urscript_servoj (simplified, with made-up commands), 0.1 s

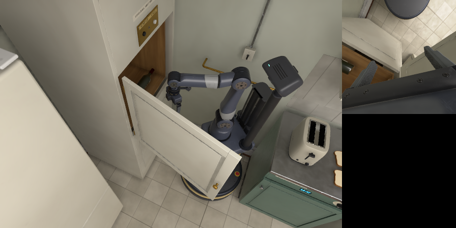R joints 24 4 87 -1 89 -31, 361 -138 297, -1 -2 -100, -13 99 -2, 110. Torso joints 535. Camera 671 628 1389, -20 -53 -82, -94 34 1
servoj([0.4139, 0.0729, 1.5131, -0.0238, 1.5592, -0.5405])
rq_move(0)
set_torso([0.535])

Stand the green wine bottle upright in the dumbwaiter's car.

servoj([0.5035, 0.1773, 1.4406, -0.0429, 1.5170, -0.6979])
